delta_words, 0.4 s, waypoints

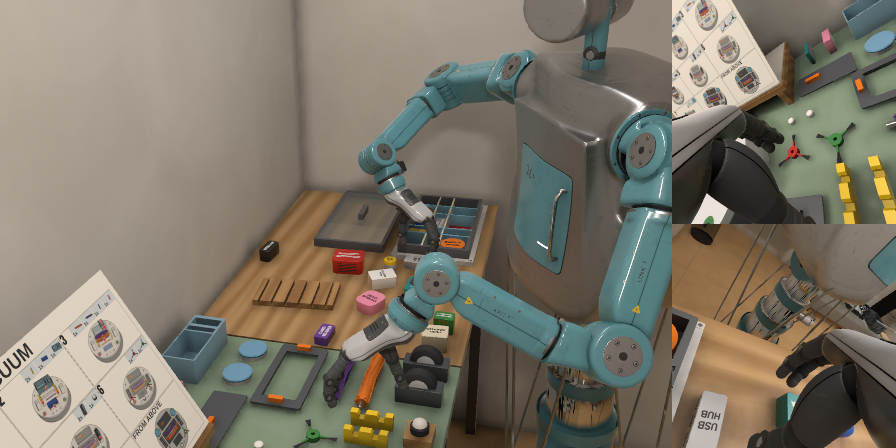R 160 807 1575, 1 100 1, 72 0 -70, 63, tips 16 8 125, 24 85 125, 7 86 125. L 26 762 992, 0 100 0, 98 0 21, 96, tips 15 12 123, 21 -106 124, 4 -106 125. Base. Camera 1668, -1 43 90, 100 3 0

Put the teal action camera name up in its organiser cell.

R left 7 down 5 near 71 ccw 22 open 1t500500500i500500500m500500500 L right 0 tipaway 0 B500500500
